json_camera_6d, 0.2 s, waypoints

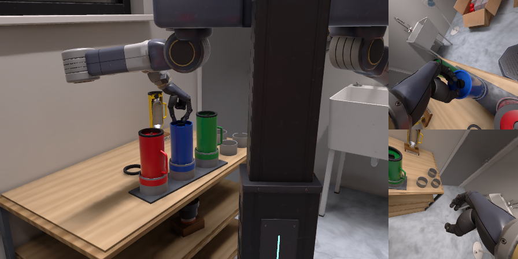R 401 -163 1296, 1 95 31, -22 -30 93, 43, tips 15 17 124, 24 76 125, 6 76 125, -10 40 66, -22 39 59. L -57 -41 1302, -7 94 34, -94 5 -34, 20, tips 15 -30 125, 23 -65 125, 6 -64 125, -10 -40 66, -21 -39 59. Base. Camera 615, -1 -95 -31
{"right": {"position": [0.401, -0.163, 1.296], "rotation": [-0.975, 0.083, -0.206, -0.222, -0.300, 0.928], "gripper": 0.043, "thumb": [0.015, 0.017, 0.124], "index": [0.024, 0.076, 0.125], "middle": [0.006, 0.076, 0.125], "ring": [-0.010, 0.040, 0.066], "little": [-0.022, 0.039, 0.059]}, "left": {"position": [-0.057, -0.041, 1.302], "rotation": [0.334, 0.338, -0.880, -0.940, 0.051, -0.338], "gripper": 0.020, "thumb": [0.015, -0.030, 0.125], "index": [0.023, -0.065, 0.125], "middle": [0.006, -0.064, 0.125], "ring": [-0.010, -0.040, 0.066], "little": [-0.021, -0.039, 0.059]}, "base": [0.000, 0.000, 0.000]}

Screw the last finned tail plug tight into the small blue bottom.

{"right": {"position": [0.402, -0.162, 1.296], "rotation": [-0.975, 0.081, -0.205, -0.220, -0.306, 0.926], "gripper": 0.043, "thumb": [0.015, 0.018, 0.124], "index": [0.024, 0.076, 0.125], "middle": [0.006, 0.075, 0.125], "ring": [-0.010, 0.040, 0.065], "little": [-0.021, 0.039, 0.060]}, "left": {"position": [-0.055, -0.040, 1.301], "rotation": [0.854, 0.216, -0.473, -0.517, 0.244, -0.821], "gripper": 0.020, "thumb": [0.016, -0.030, 0.125], "index": [0.023, -0.065, 0.125], "middle": [0.005, -0.064, 0.125], "ring": [-0.010, -0.040, 0.066], "little": [-0.022, -0.039, 0.059]}, "base": [0.000, -0.001, 0.000]}
